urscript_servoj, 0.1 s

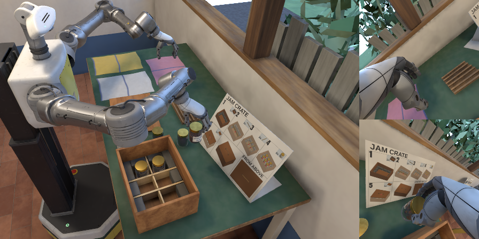R joints 94 66 -86 104 -113 81 -90, 641 -241 256, 0 -1 -100, 88 -48 0, 50, tips 13 19 134, 25 84 135, 6 87 135, -12 80 131. L joints 66 79 -56 132 60 -80 76, 599 290 293, 0 0 -100, -100 -10 0, 69, tips 12 -8 134, 25 -94 136, 6 -94 135, -11 -94 131. Torso joints 684. Base. Camera 405 -1022 1046, 15 72 -68, 98 -19 2
servoj([1.6487, 1.1537, -1.4941, 1.8131, -1.9776, 1.4060, -1.5774]) # right
rq_move(132) # right
set_thumb([0.013, 0.019, 0.134]) # right
set_index([0.025, 0.084, 0.135]) # right
set_middle([0.006, 0.087, 0.135]) # right
set_ring([-0.012, 0.080, 0.131]) # right
servoj([1.1445, 1.3855, -0.9811, 2.3086, 1.0533, -1.4028, 1.3294]) # left
rq_move(84) # left
set_thumb([0.012, -0.008, 0.134]) # left
set_index([0.025, -0.094, 0.136]) # left
set_middle([0.006, -0.094, 0.135]) # left
set_ring([-0.011, -0.094, 0.131]) # left
set_torso([0.684])
set_base([0.000, 0.000, 0.0000])

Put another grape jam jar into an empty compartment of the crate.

servoj([1.6712, 1.2385, -1.4966, 1.9145, -1.9530, 1.4234, -1.5653]) # right
rq_move(169) # right
set_thumb([0.014, 0.047, 0.127]) # right
set_index([0.023, 0.067, 0.132]) # right
set_middle([0.006, 0.075, 0.133]) # right
set_ring([-0.012, 0.077, 0.131]) # right
set_thumb([0.012, -0.007, 0.134]) # left
set_index([0.024, -0.094, 0.136]) # left
set_ring([-0.011, -0.095, 0.131]) # left
set_base([0.000, 0.000, 0.0002])
